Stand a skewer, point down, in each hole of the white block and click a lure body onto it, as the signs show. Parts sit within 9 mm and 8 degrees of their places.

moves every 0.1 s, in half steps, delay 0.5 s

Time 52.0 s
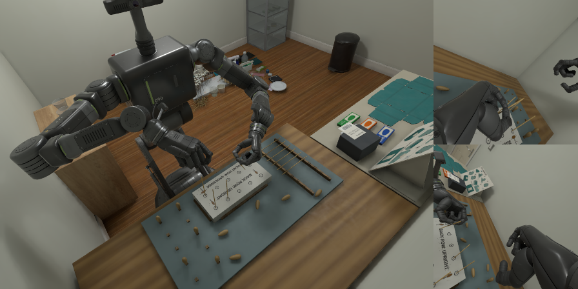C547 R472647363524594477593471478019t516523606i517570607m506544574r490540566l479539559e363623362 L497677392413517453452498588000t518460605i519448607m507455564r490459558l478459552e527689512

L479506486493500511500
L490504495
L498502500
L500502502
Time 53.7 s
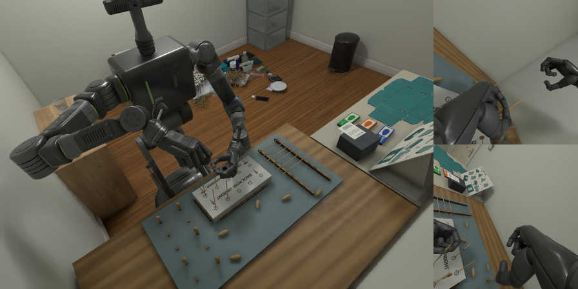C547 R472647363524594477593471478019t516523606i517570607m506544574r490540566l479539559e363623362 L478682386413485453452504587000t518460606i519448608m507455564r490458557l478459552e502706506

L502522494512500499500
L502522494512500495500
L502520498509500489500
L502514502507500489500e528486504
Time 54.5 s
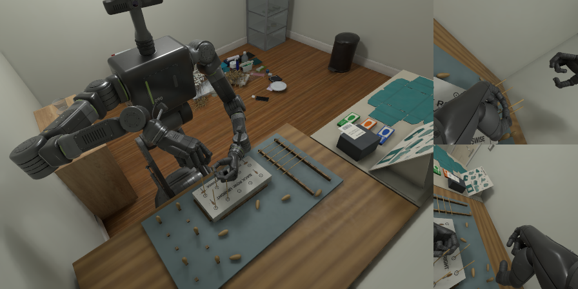C547 R472647363524594477593471478019t516523606i517570607m506544574r490540566l479539559e363623362 L479689385413491452452498588000t518460606i519448608m507455564r490458557l478459552e505705506

hold
hold
hold
hold
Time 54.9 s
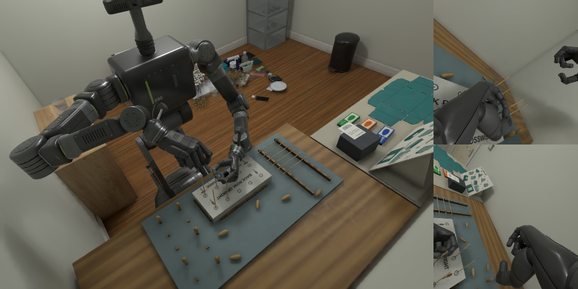C547 R472646363524594477593471478019t516523606i517570607m506544574r490540566l479539559e363623362 L479690385413495452452498588000t518460606i519448608m507455564r490458557l478459552e508703507

hold
L502500502
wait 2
L500498502
hold
Lt500499500i500502499
L502498504t501500500i500501500
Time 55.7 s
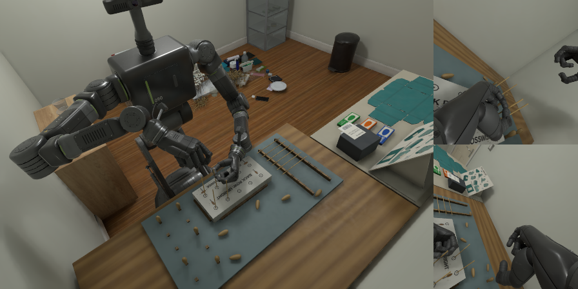C547 R472647363524594477593471478019t516523606i517570607m506544574r490540566l479539559e363623362 L479690385413496452452498587000t518460606i519448608m507455564r490458557l478459552e508703507

Lt500501500i500499500
L504498504t500502500i500498500
L517494513502500498500t500503500i500497500
L538488527507500491500t500506500i499493500m500501503r500501502l500500502
L561484538513500483500t499510500i498489499m500501506l500501504
L573488537518502475500i498490499m500501507r500502506
L574496531522502470500i499494500m499500506r500501505l501502504
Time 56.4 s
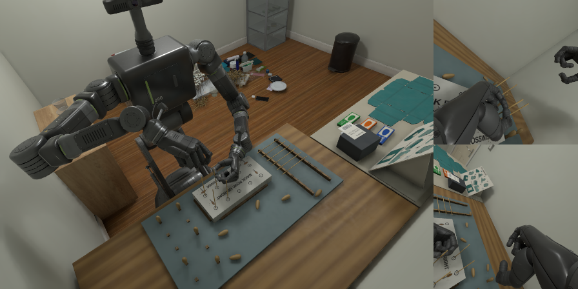C547 R472647363524594477593471478019t516523606i517570607m506544574r490540566l479539559e363623362 L479690385413496452452498587000t518461606i519447608m507455564r490458557l478459552e508703507

L570500523524502468500m499500504
L568506519526502466500r500500502l501501503
L565508517526502466500m500500502r500500502
L565508517526502466500r500500502
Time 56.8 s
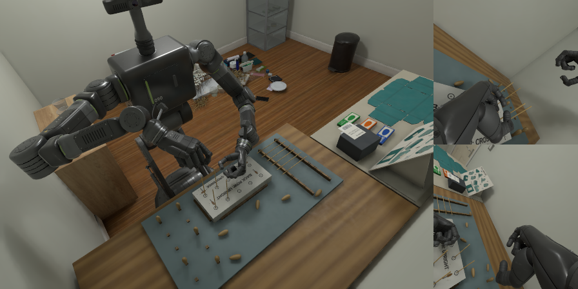C547 R472646363524594477593471478019t516523606i517570607m506544574r490540566l479539559e363623362 L490689391413509452451496587009t517470606i518437607m507457569r490459560l478460556e520695513

L563508517526502466500
L563508515526502466500
L561508515526500466500
L561508515526500466500
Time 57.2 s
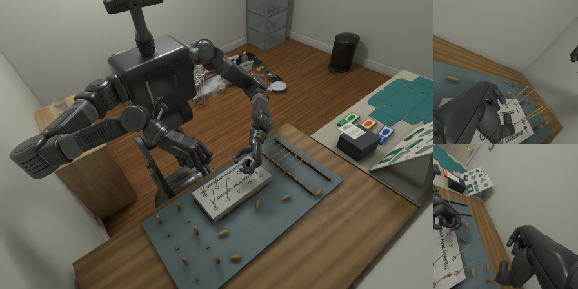C547 R472647363524594477593471478019t516523606i517570607m506544574r490540566l479539559e363623362 L504691395418537457451492587011t517472606i517434608m506457573r490460564l479461559e533683515

L561508515526502466500
L561508515526502466500
L561510515526502466500
L561510515526502466500
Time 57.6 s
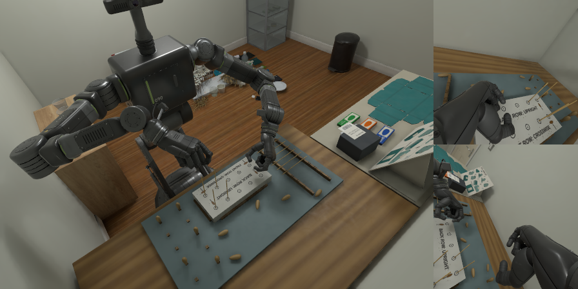C547 R472647363524594477593471478019t516523606i517570607m506544574r490540566l479539559e363623362 L518694398429562466450489586011t517472606i517434608m506457574r490460565l479461559e539674514

L561510513526502466500
L559510514526502466500
L559510514524502468500
L559512514524502468500
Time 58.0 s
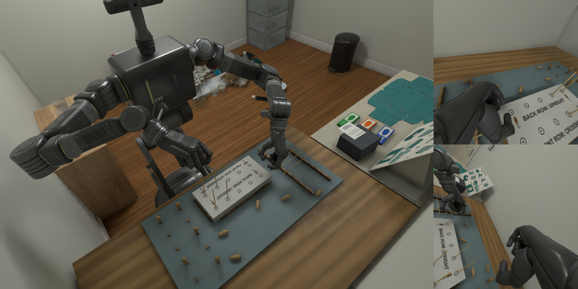C547 R473647363524594477593471478019t516523606i517570607m506544574r490540566l479539559e363623362 L531697402445581480447486584011t517472606i517434608m506457574r490460565l479461559e543668510

L557516514526502466500
L545522513522500468500
L527532506516500477500
L510534503511500483500
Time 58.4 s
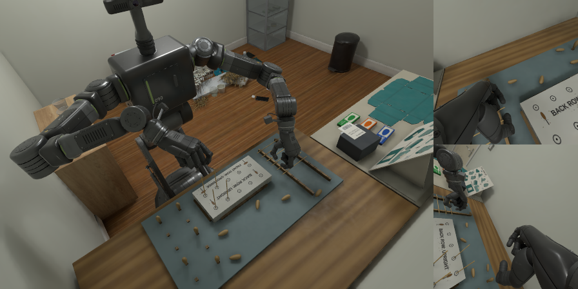C547 R473647363524594477593471478019t516523606i517570607m506544574r490540566l479539559e363623362 L545700405465594496445483582011t517472606i517434608m506457574r490460565l479461559e545663505

L502524502507502489500
L500510502
hold
hold
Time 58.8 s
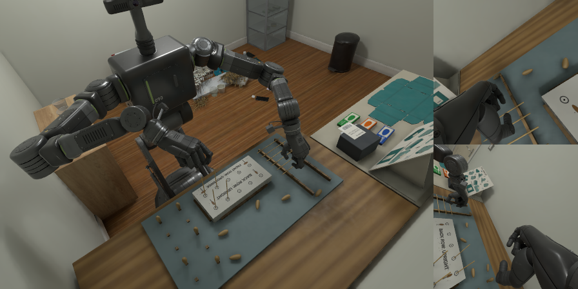C547 R473647363524594477593471478019t516523606i517570607m506544574r490540566l479539559e363623362 L555706408485598510442483580011t517472606i517434608m506457574r490460565l479461559e546662501

hold
hold
hold
L498498500
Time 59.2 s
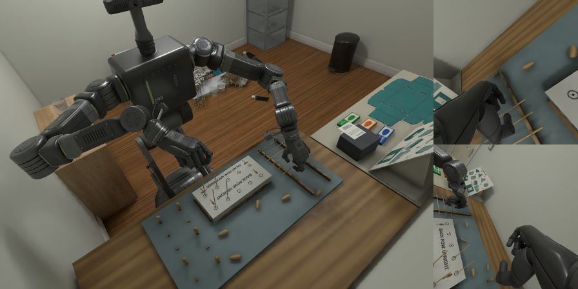C547 R472647363524594477593471478019t516523606i517570607m506544574r490540566l479539559e363623362 L556709408490599514442483580011t517472606i517434608m506457574r490460565l479461559e545663500

L496498500
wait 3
L500512502t500495500i500505500
L502526504500498500500e500504500
L500532504i501505500
L500524502i500503500
Lt500499500i500502500
Lt500498500
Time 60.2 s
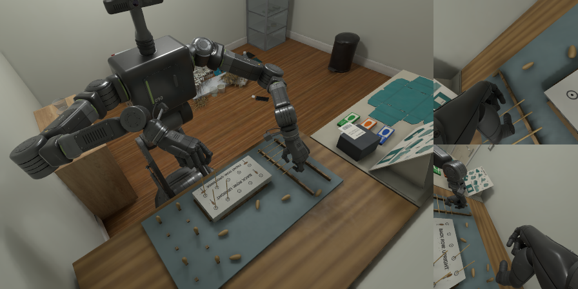C547 R472647363524594477593471478019t516523606i517570607m506544574r490540566l479539559e363623362 L555709408490599514442483580011t517472606i517434608m506457574r490460565l479461559e545663500

L498498502t500501500i500502499
Lt501498499i501505498m500500497r500500498l500499498
Lt500501500i500501500m500499500r500500501l501500500
Lt500498499i500502499m500500499r500500499l500500499
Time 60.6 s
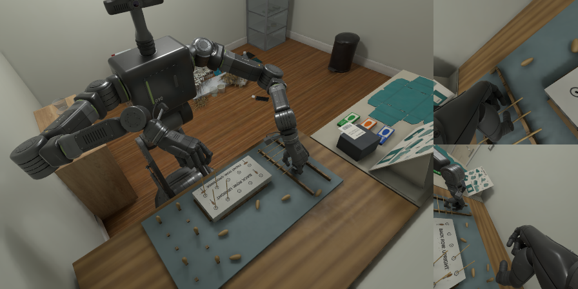C547 R473647363524594477593471478019t516523606i517570607m506544574r490540566l479539559e363623362 L556715408489598514441483579003t517467606i518440608m506457574r490460565l479461559e545664500

Lt500497501i500503501m500500502r500500501l500500501
Lt500496501i500504501l500500501
Li500504501
Lt500497500i501504500
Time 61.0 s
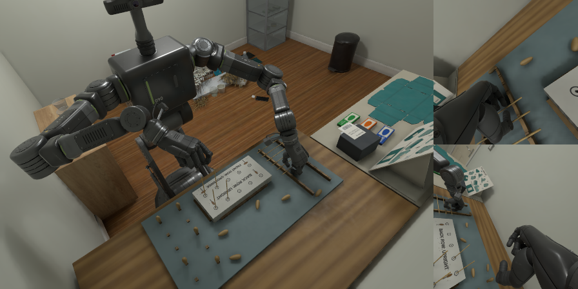C547 R472647363524594477593471478019t516523606i517570607m506544574r490540566l479539559e363623362 L556715408489599514441483579001t517466606i518443607m506457573r490460565l479461559e545664500

Lt500496500i500501500
Lt500496500i500500499
L498494502t500500499i500502498
L500488502t501499498i501505497m500500499r500500499l500500499
L500482500t501498497i501506497m500500497r500500497l500500497
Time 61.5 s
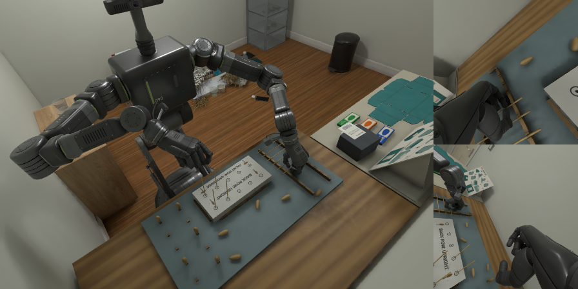C547 R472647363524594477593471478019t516523606i517570607m506544574r490540566l479539559e363623362 L556715408489599514441483579000t517462607i519446609m506457574r490460566l479461560e545664500

L496470498496500504500l501500497
L490458497491500511500i501503498m500500497r500500497
L481450493483498519500m500500497r500500497l501499498
L469448488478498526500m500500497l500500498
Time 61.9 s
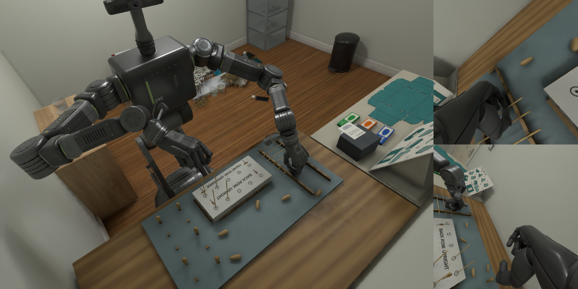C547 R472647363524594477593471478019t516523606i517570607m506544574r490540566l479539559e363623362 L556715408489599514441483579000t517460606i519446608m506457574r490460566l479461560e545664500

L463448487474496528500i500503499m500500497r500500497l500500498
L461450485472496530500m500500497l500500498
L461450483472496530500
L461450483472496530500m500499498r499499499l500499498
